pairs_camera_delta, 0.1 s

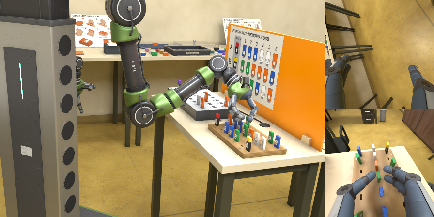R 293 33 1285, 6 84 -54, -97 -8 -23, 17, tips 0 -18 145, 12 17 147, -12 16 146. L -398 -53 1892, 24 46 86, -30 87 -39, 126, tips 0 75 145, 12 -74 147, -12 -74 147. Base. Camera 1263, 5 -95 -31

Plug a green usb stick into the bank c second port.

R: position x=+2 y=+30 z=+5 rotation rx=-0.1 ry=-0.2 rz=-0.3 grip=-1 thumb thumb_x=+0 thumb_y=+0 thumb_z=+0 index index_x=+0 index_y=+0 index_z=+0 middle middle_x=+0 middle_y=-1 middle_z=+0 | L: position x=+0 y=+0 z=+0 | base forward=+0 left=+0 turn_left=+0.0
